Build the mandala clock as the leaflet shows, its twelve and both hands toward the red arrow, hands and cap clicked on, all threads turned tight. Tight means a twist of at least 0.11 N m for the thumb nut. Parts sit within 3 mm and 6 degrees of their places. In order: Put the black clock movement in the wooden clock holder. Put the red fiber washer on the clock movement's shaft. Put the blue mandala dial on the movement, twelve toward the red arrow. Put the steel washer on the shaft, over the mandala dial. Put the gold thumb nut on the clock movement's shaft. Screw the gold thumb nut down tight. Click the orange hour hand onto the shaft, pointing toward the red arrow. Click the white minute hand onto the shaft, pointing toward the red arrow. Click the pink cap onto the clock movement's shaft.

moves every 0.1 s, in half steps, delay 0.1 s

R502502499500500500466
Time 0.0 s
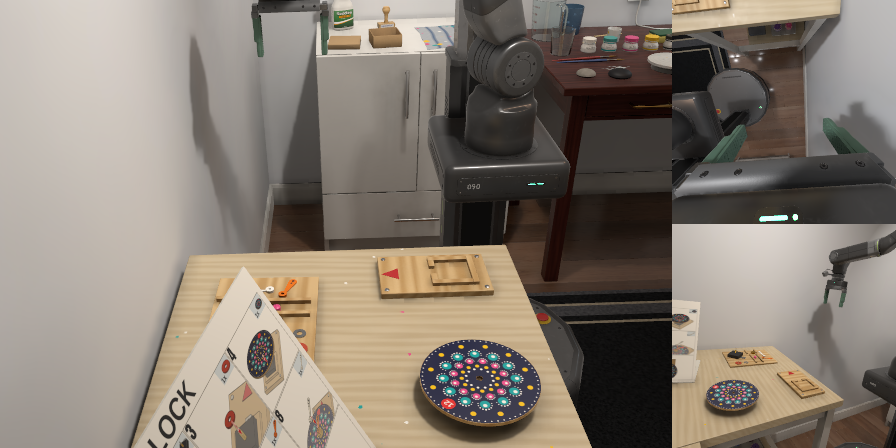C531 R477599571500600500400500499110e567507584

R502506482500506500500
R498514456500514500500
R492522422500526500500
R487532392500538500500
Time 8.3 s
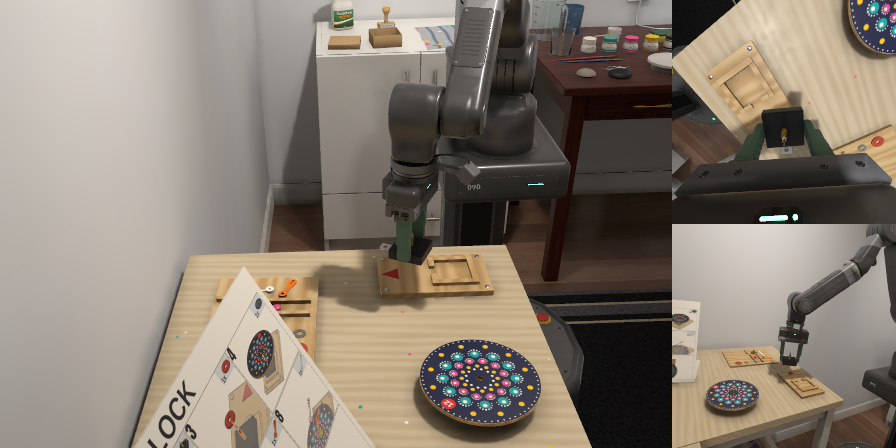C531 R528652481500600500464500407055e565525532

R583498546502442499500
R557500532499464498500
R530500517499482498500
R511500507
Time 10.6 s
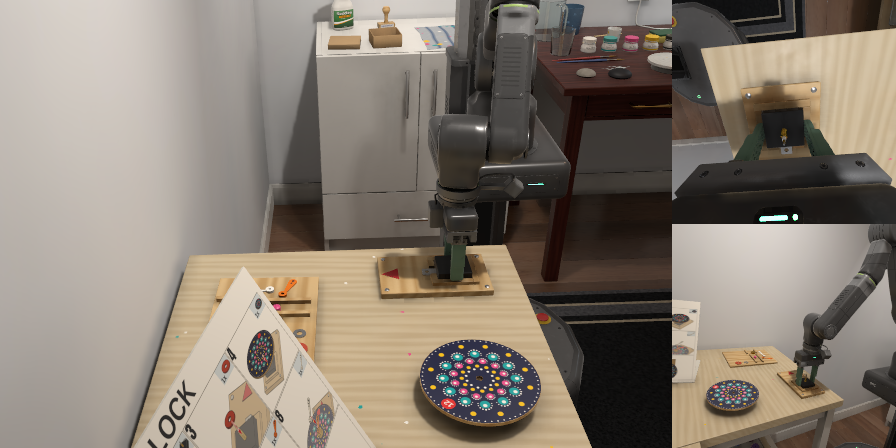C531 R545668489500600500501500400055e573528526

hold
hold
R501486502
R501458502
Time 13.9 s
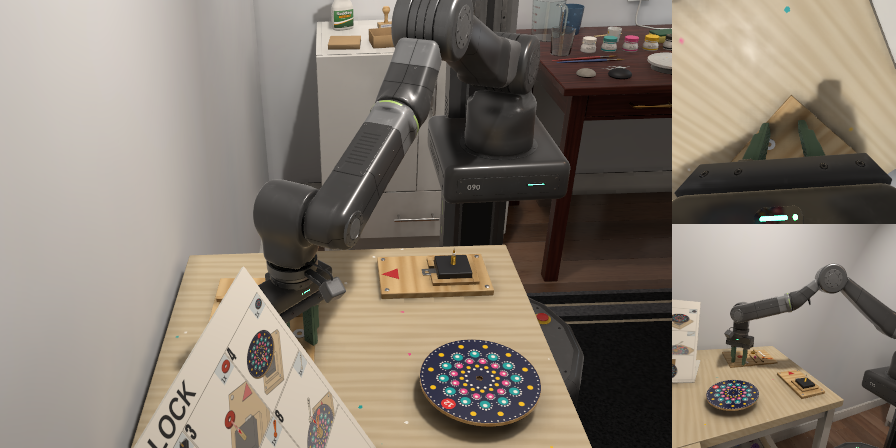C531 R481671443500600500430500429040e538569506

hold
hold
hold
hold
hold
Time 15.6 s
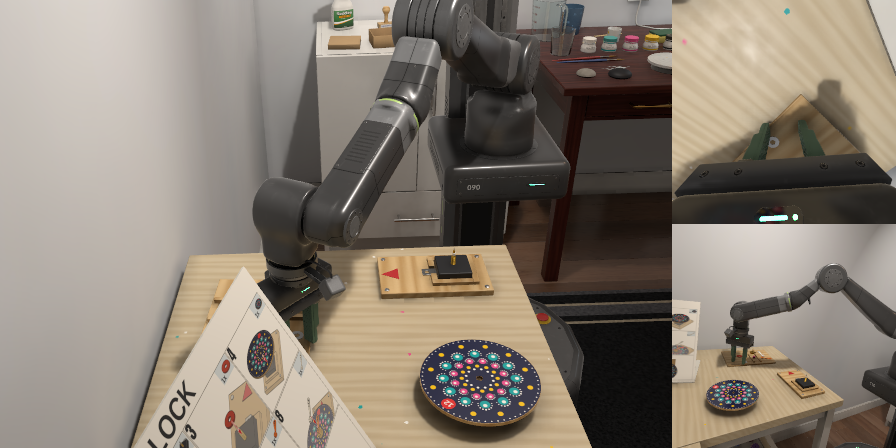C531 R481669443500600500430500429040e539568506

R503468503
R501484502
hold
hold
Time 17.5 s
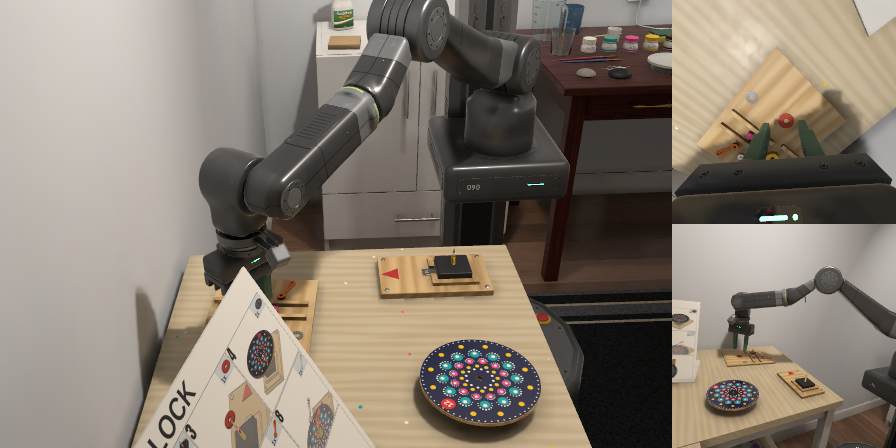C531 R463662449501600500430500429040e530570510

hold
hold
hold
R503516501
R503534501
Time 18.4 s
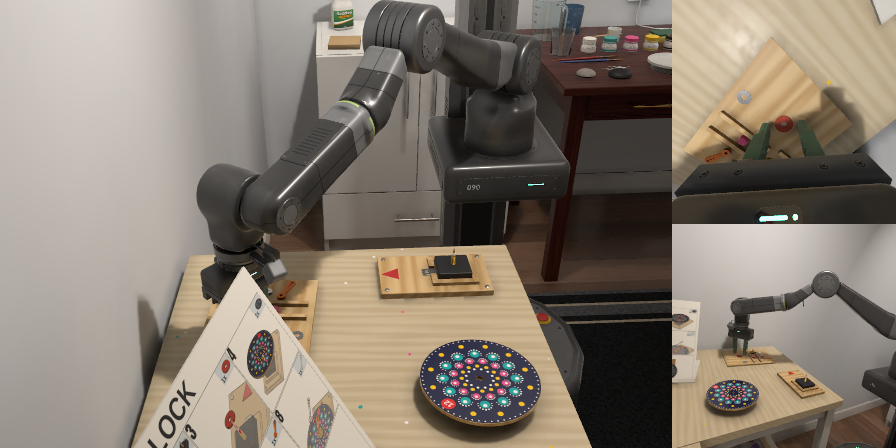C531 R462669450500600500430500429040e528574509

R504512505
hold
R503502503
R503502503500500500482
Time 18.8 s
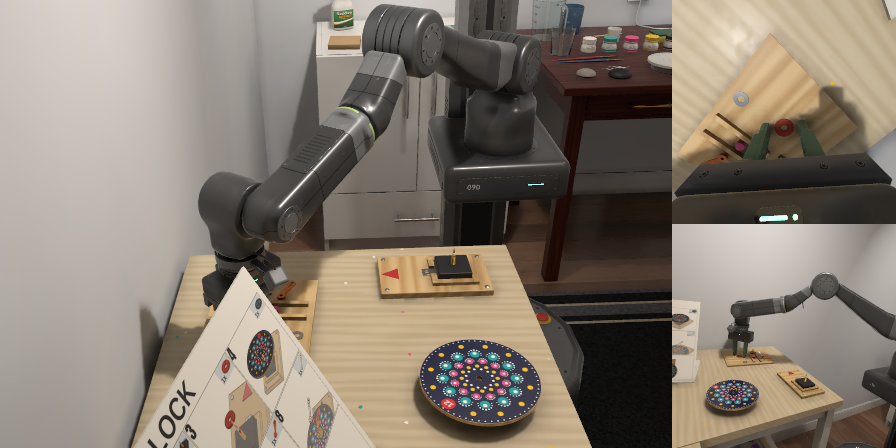C531 R462671450500600500430500429040e528575509

hold
hold
hold
hold
hold
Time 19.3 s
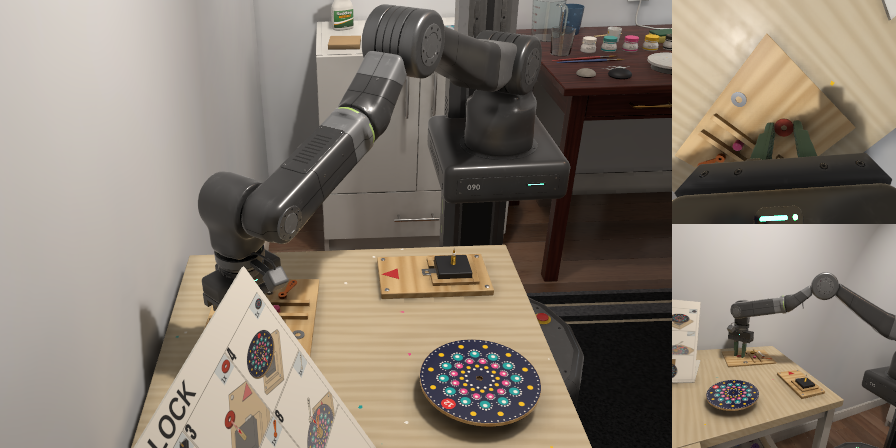C531 R462671450500600500430500429027e528575509

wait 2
R505476502
R508450505
R521434511
R540442521
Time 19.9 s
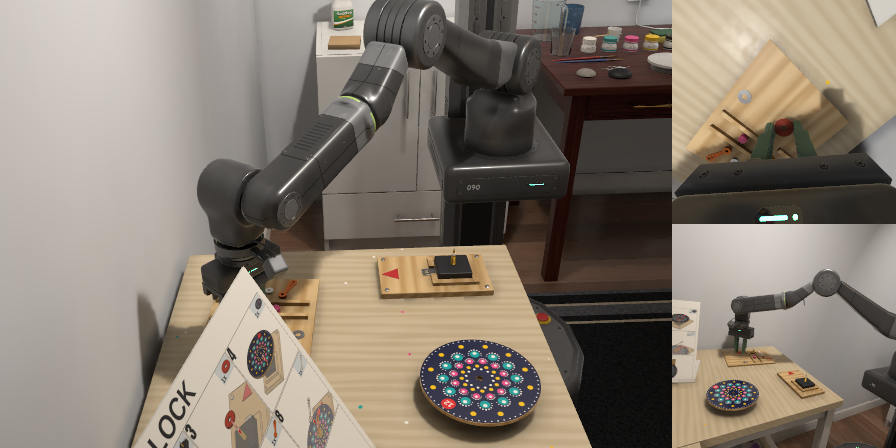C531 R464663450500600500430500429027e530569511

R566458533500506500500
R590476545500512500500
R610486553500514500500
R617488556500516500500
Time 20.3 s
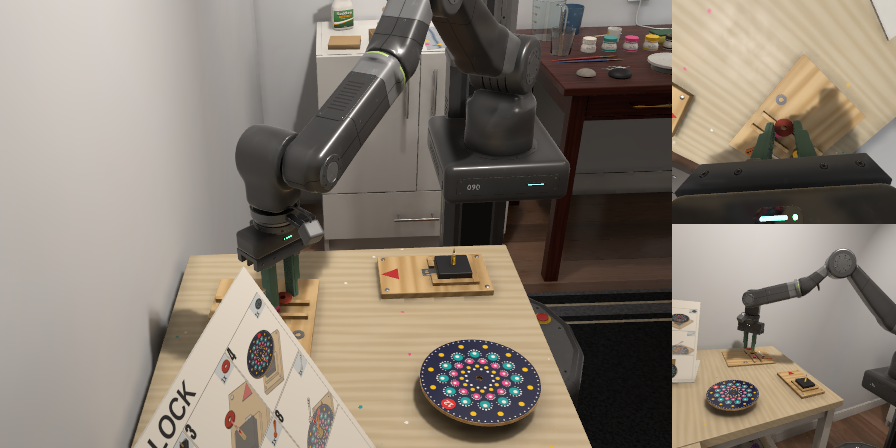C531 R481656459500600499425499434026e540550517

R620486557502516499500
R620486557502516499500
R620488557502516499500
R618488558500518500500
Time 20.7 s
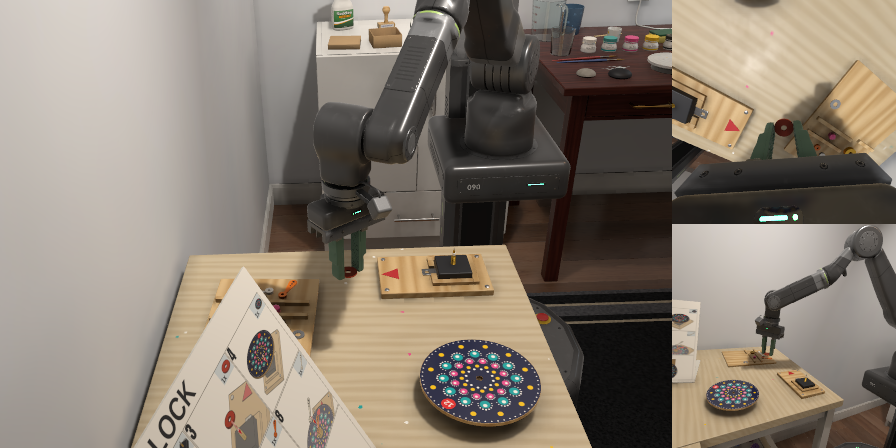C531 R503654469500600500419500442026e551537523

R618488558500518500500
R620486557502516499500
R617488556501514497500
R612488554499512498500
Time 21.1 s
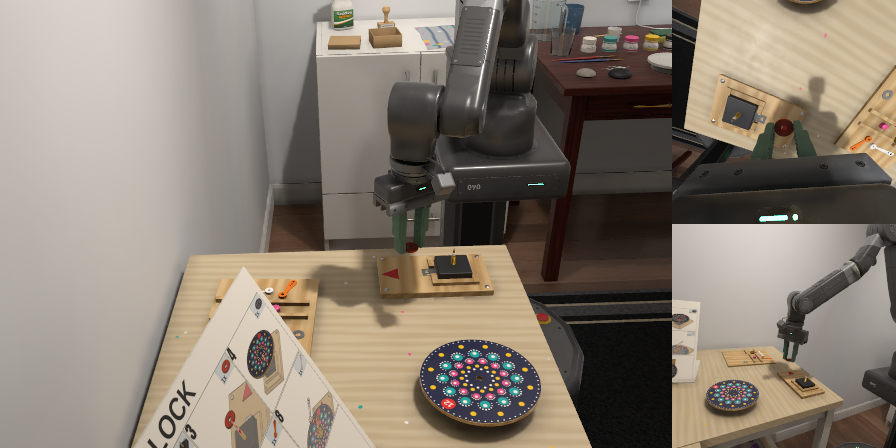C531 R528651481499600500412499453026e565525532

R587492544500510500500
R561494531
R531498514
hold
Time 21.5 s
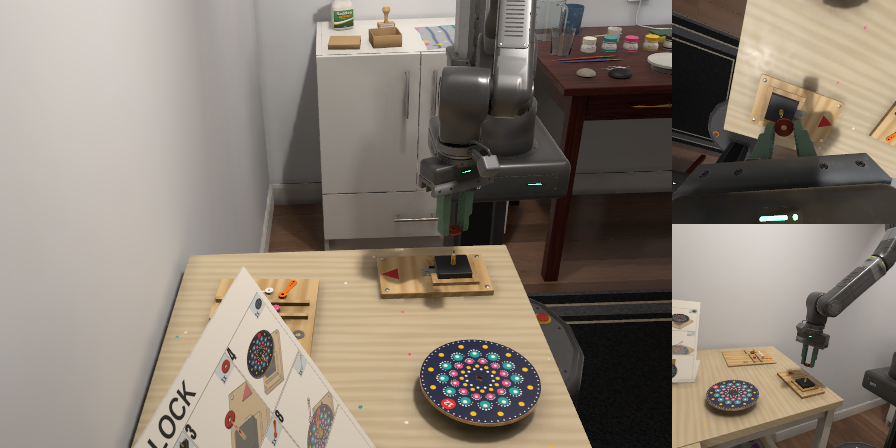C531 R544649489499600500409499458026e576518540

hold
hold
R503502501500502500500
hold
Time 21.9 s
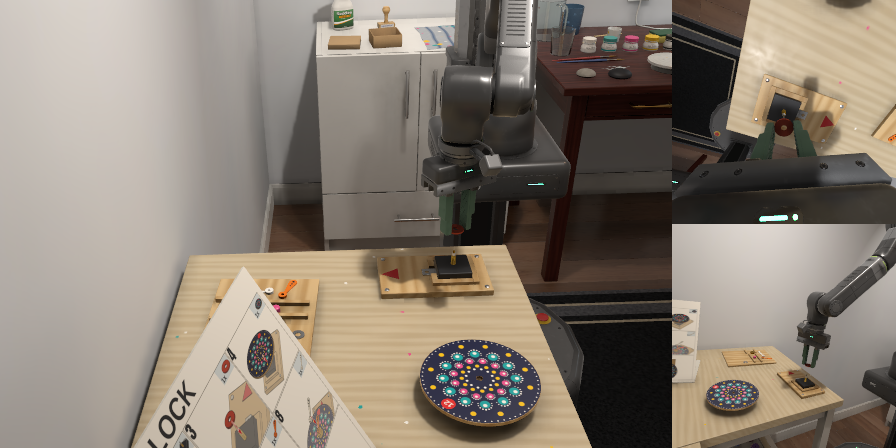C531 R545649489500600500409500458026e576518540

R503512501500500500500
R503532501
R503544501
R503542501
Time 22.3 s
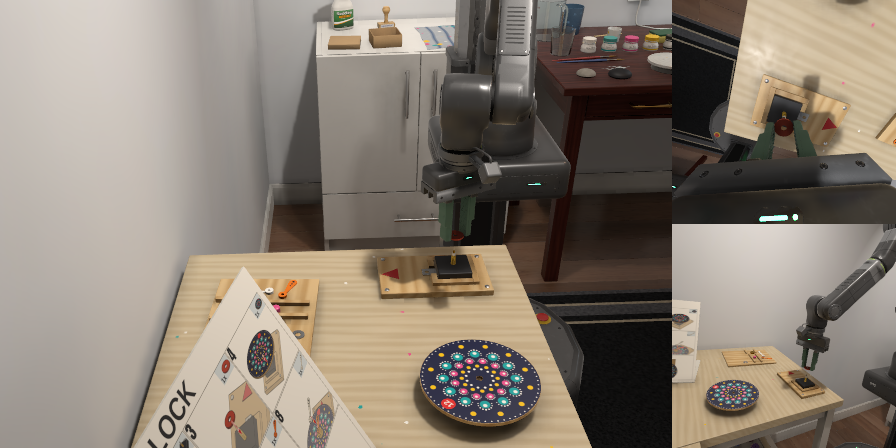C531 R545655489500600500409500458026e575521536

R503536501
R503536501
R503536501
R503536501
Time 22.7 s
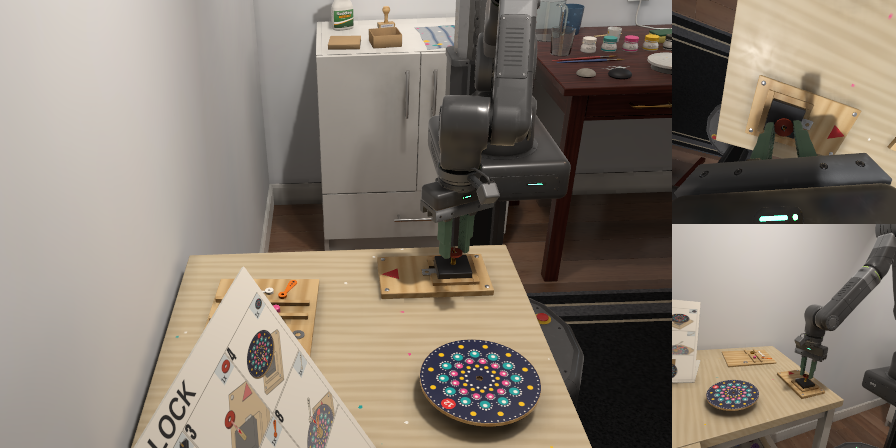C531 R545661489500600500409500458026e574524532

R503526501
R503514501
hold
hold
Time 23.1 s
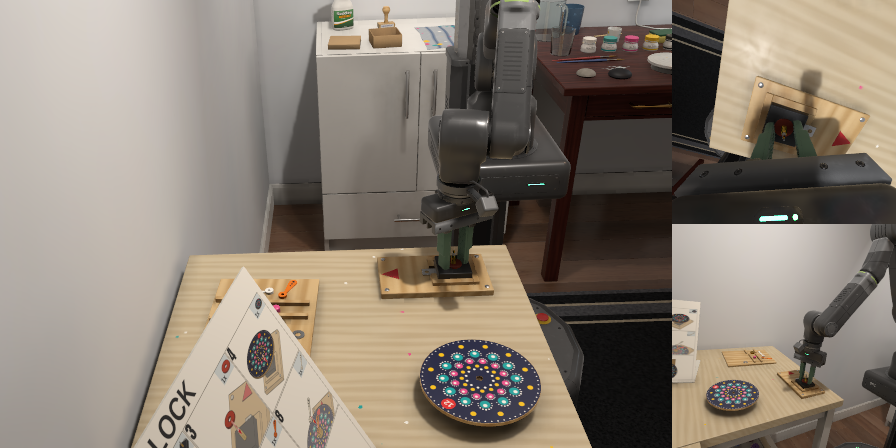C531 R545666489500600500409500458026e573527528

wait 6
R502500499500500500511
hold
R503502501
hold
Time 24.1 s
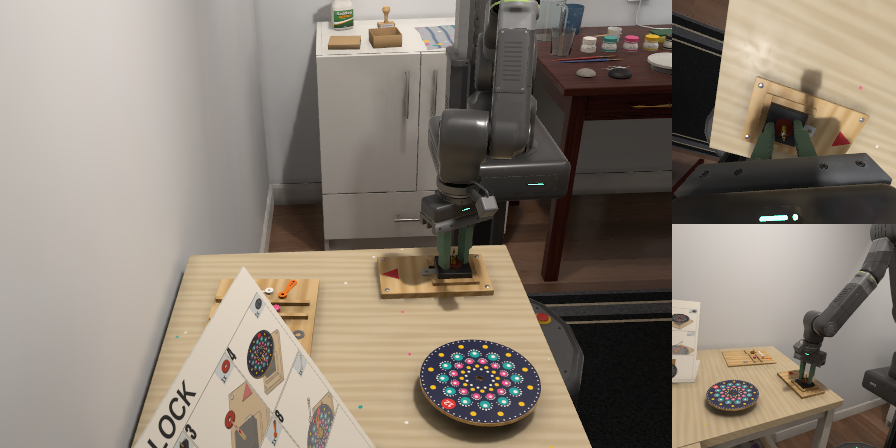C531 R545666489500600500409500458027e573527528

hold
hold
R503486501
R503460501
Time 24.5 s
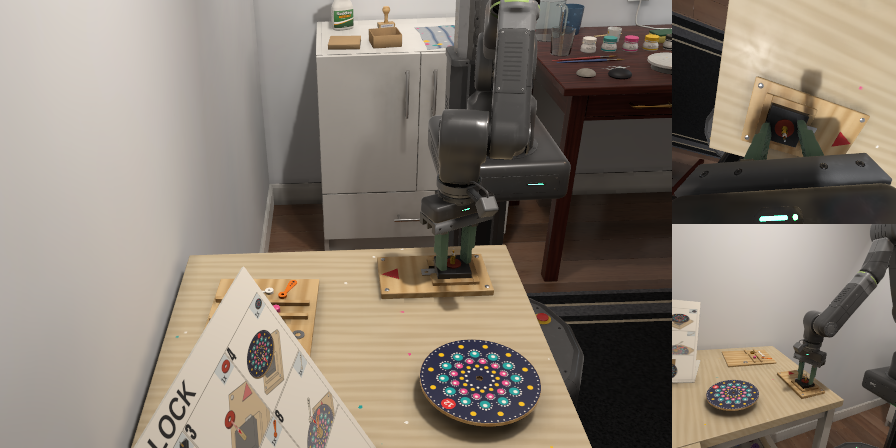C531 R545666489500600500409500458038e573527527

R506438498
R508430488
R513440467494500513524
R517460438486500535500
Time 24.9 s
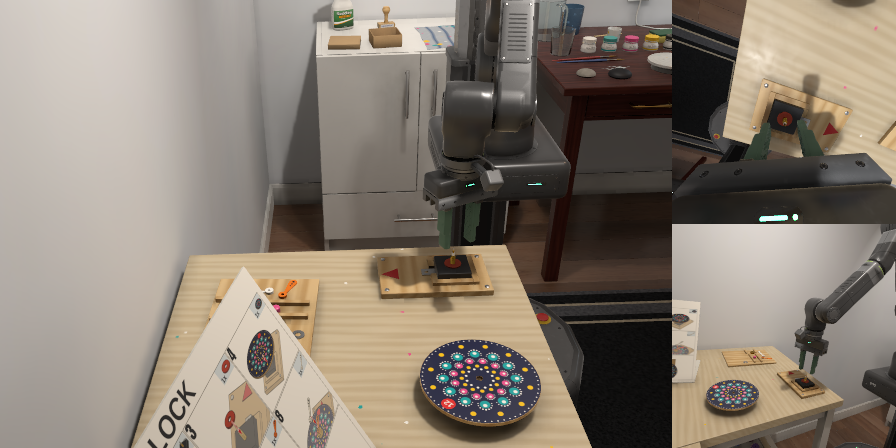C531 R545653487499600499409499458038e575521536

R524476421479500551500
R528482415475500554500
R528482415474500555500
R529482412472500557500
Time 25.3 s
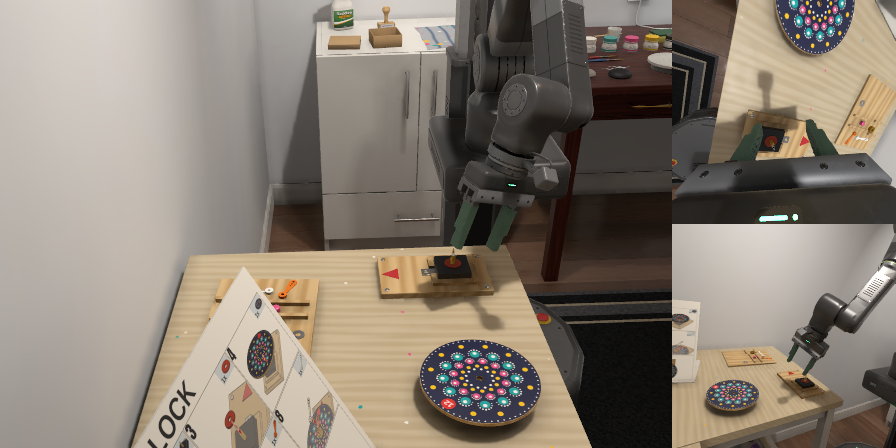C531 R550646468460590483418456462062e588522533

R531478405470498563500
R532474398467498566500
R538468390465498571500
R543464381464498574500
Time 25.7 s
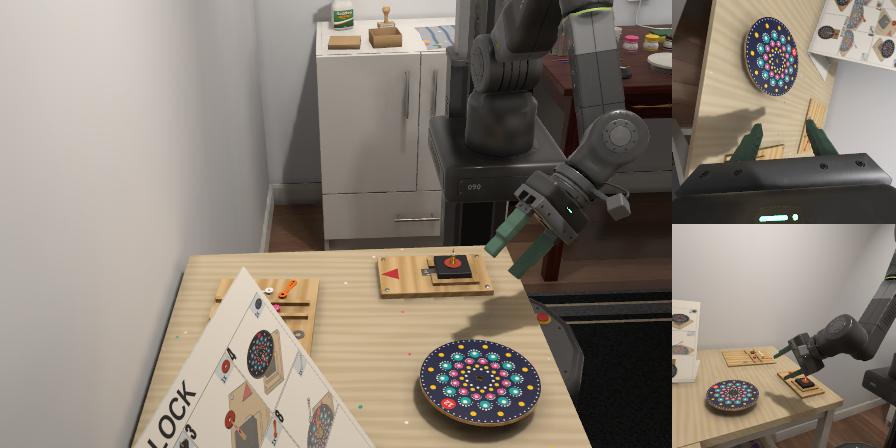C531 R556641449428562468444421474062e596530523

R542468395470500563500
R533478423480500544500
R519486459488500524500
R508494486
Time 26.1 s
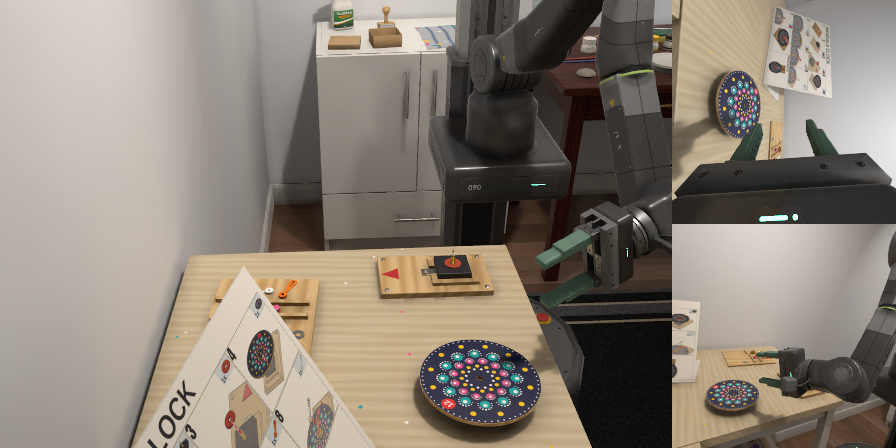C531 R564634429411522460480402491062e606550506

R502500499499498503500
hold
hold
R503528501
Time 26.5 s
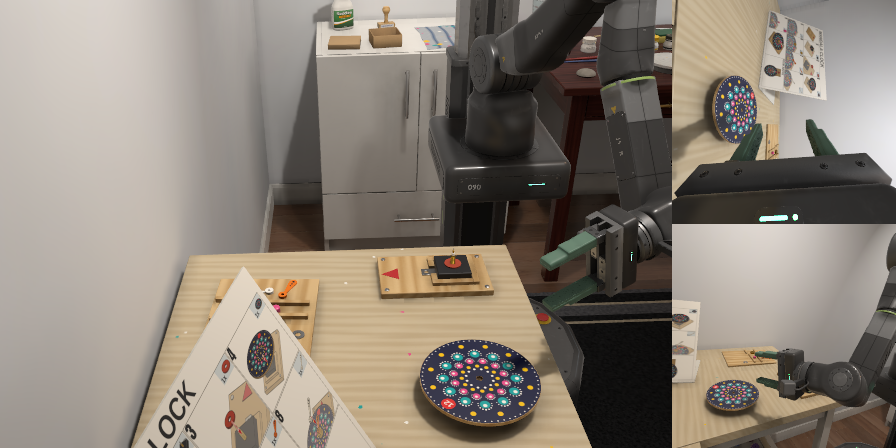C531 R564634429411521459481402491062e606550505

R503556503
R503578503
R501584504
R499580503
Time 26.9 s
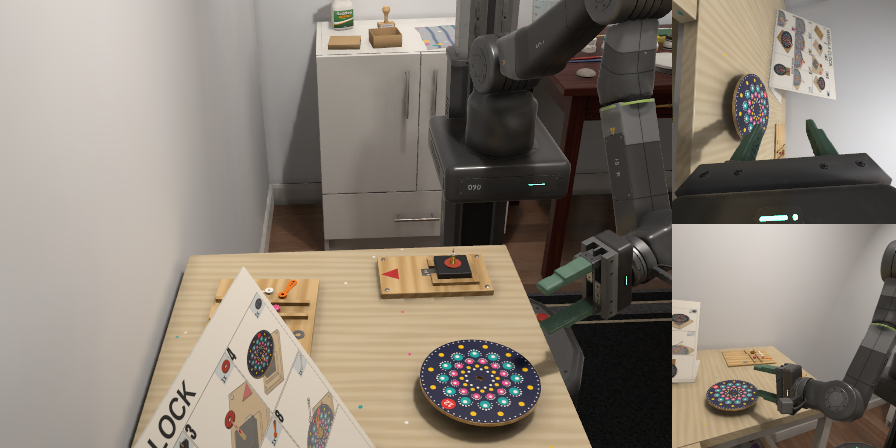C531 R564646429411521459481402491062e607557501

R494568500
R485548495
R477530489
R472518487
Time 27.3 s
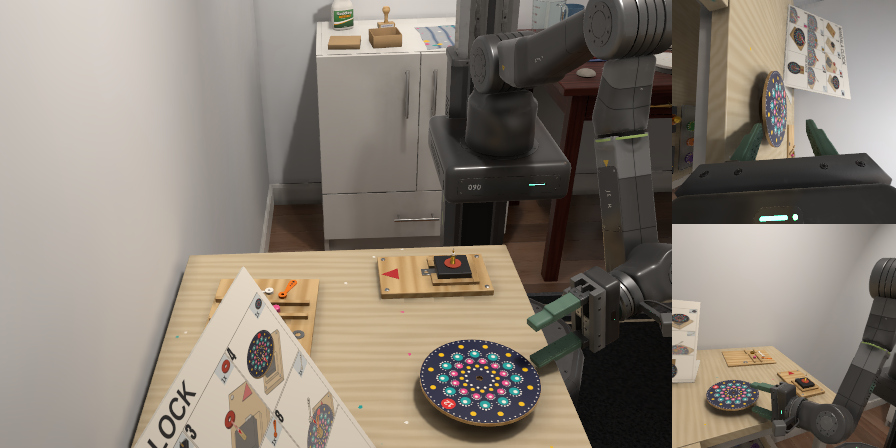C531 R561660428411521459481402491062e605569494

R472510489
R483504494
hold
hold
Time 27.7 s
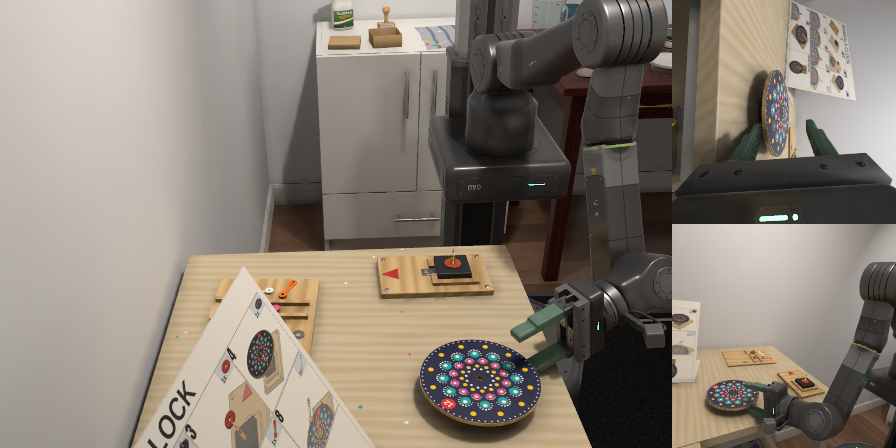C531 R556661426411521459481402491062e602570493

R503500501500500500460
R503500501500500500460
R503500501500500500460
hold
R503500501500500500460
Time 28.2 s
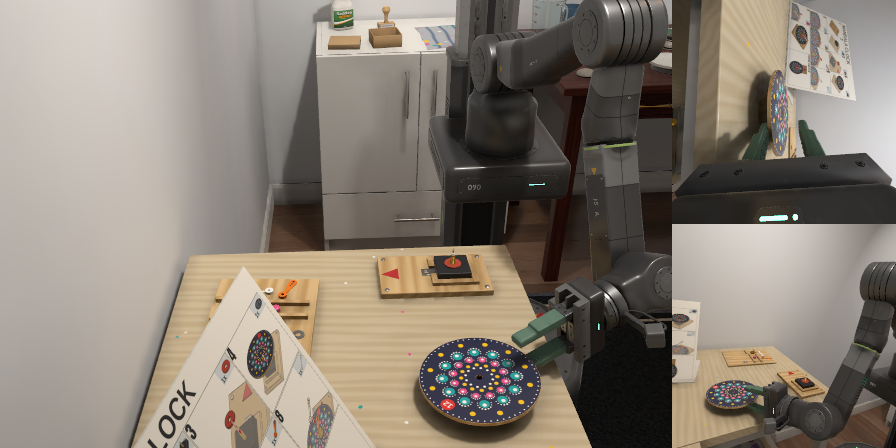C531 R557661426411521459481402491021e602570493

hold
hold
hold
hold
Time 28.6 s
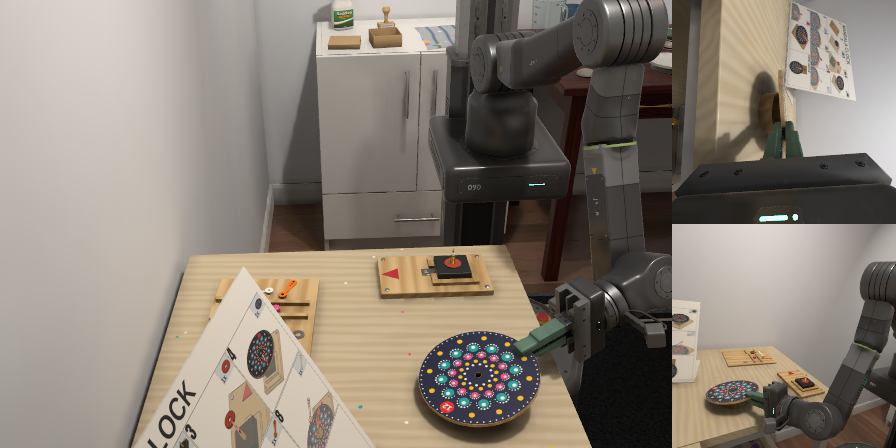C531 R557661426411521459481402491004e602570493

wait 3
R503474501
R501446504
R503428514
R504430528499504503500
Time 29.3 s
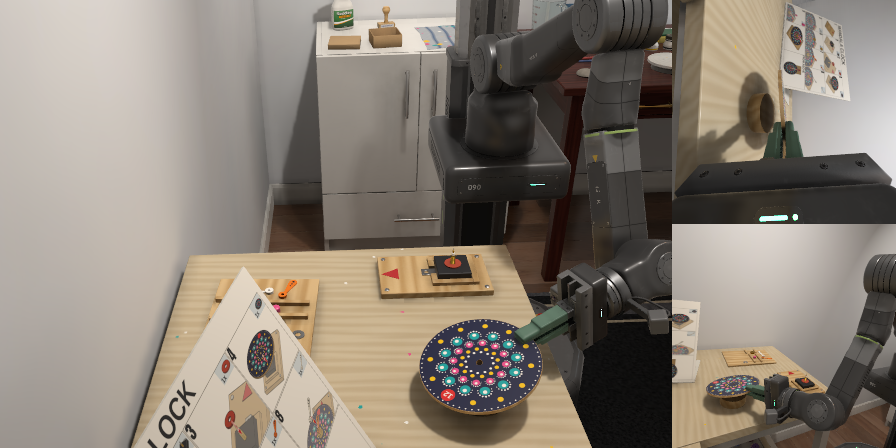C531 R557654426412522459480402491004e602566495

R505450558500518504500
R505478588500532506500
R507500609498542507500
R506510619499546509500
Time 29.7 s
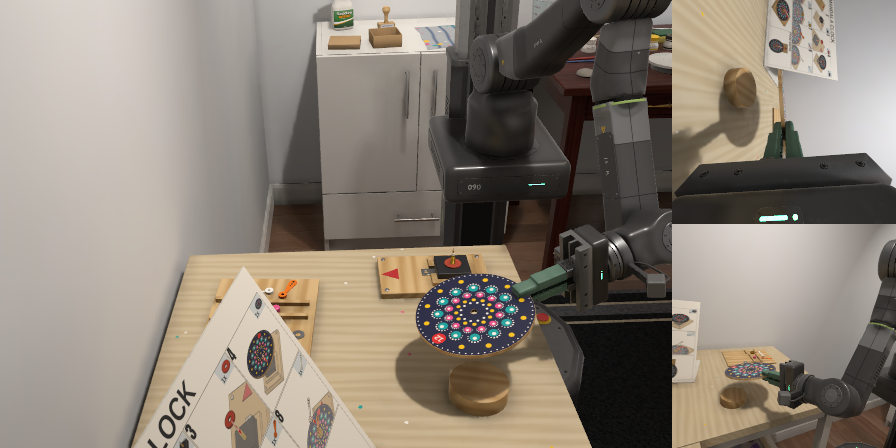C531 R557645440406519473482402494004e605557501

R509516625499548509500
R509516625499550509500
R510516624499548509500
R511514620500544506500
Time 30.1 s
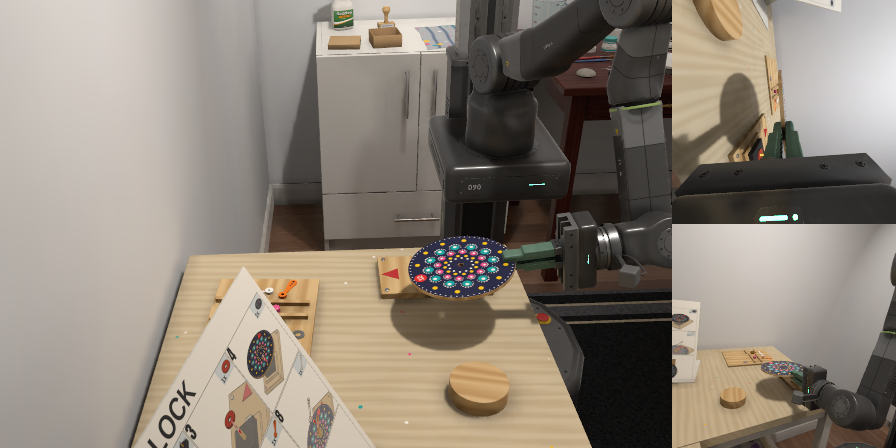C531 R559648469401513510487401501004e615559502

R511512596500532504500
R509510569500522504500
R505506537
R503504514
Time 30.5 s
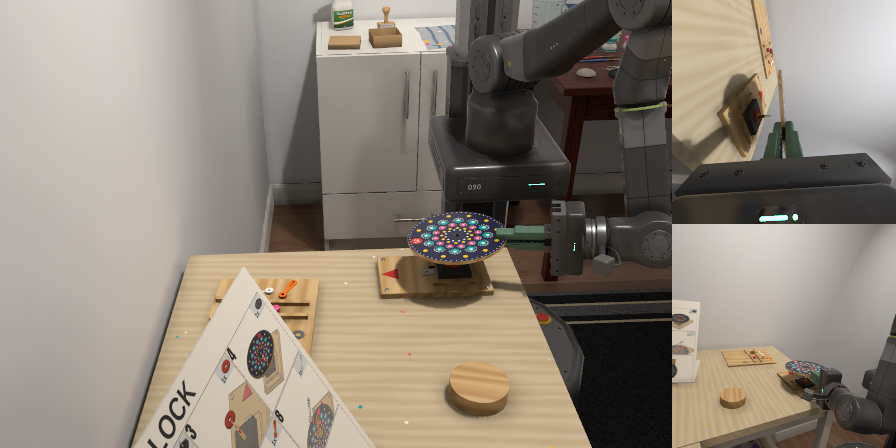C531 R560649484404510526490401503004e617560502

R501502504500502500500
hold
R501504502
R503518501
